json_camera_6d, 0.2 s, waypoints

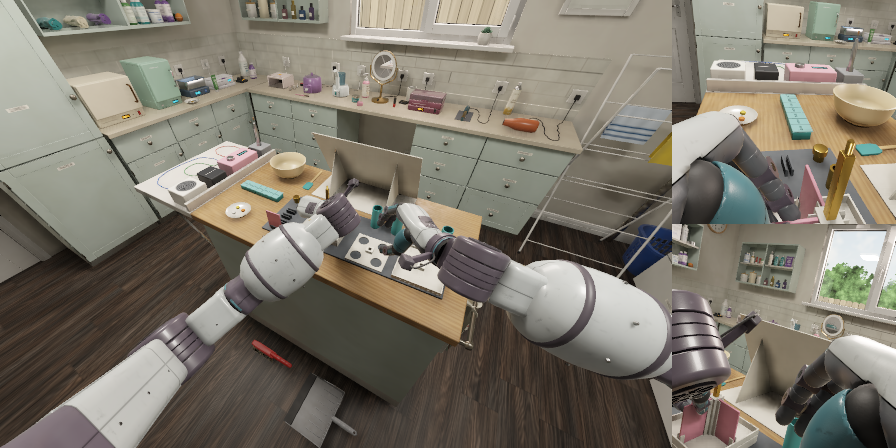R 125 28 624, -37 31 88, 7 -93 36, 50, tips 22 23 153, 30 93 155, 6 94 154. L -49 -32 830, 20 20 96, 92 30 -25, 0, tips 22 -48 153, 30 -67 155, 6 -69 154. Base. Head 0 43. Camera 648, 0 -73 -68
{"right": {"position": [0.125, 0.028, 0.624], "rotation": [-0.927, -0.196, -0.318, 0.071, -0.929, 0.364], "gripper": 0.050, "thumb": [0.022, 0.023, 0.153], "index": [0.030, 0.093, 0.155], "middle": [0.006, 0.094, 0.154]}, "left": {"position": [-0.049, -0.032, 0.830], "rotation": [0.336, -0.934, 0.121, 0.920, 0.299, -0.253], "gripper": 0.000, "thumb": [0.022, -0.048, 0.153], "index": [0.030, -0.067, 0.155], "middle": [0.006, -0.069, 0.154]}, "base": [0.000, 0.000, 0.000], "head": [0.003, 0.750]}

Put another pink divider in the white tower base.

{"right": {"position": [0.125, 0.028, 0.623], "rotation": [-0.927, -0.190, -0.324, 0.064, -0.929, 0.364], "gripper": 0.051, "thumb": [0.022, 0.022, 0.153], "index": [0.030, 0.093, 0.154], "middle": [0.006, 0.093, 0.154]}, "left": {"position": [-0.049, -0.031, 0.831], "rotation": [0.345, -0.931, 0.122, 0.916, 0.306, -0.258], "gripper": 0.008, "thumb": [0.022, -0.043, 0.153], "index": [0.030, -0.072, 0.155], "middle": [0.006, -0.073, 0.154]}, "base": [0.000, 0.000, 0.000], "head": [0.003, 0.750]}
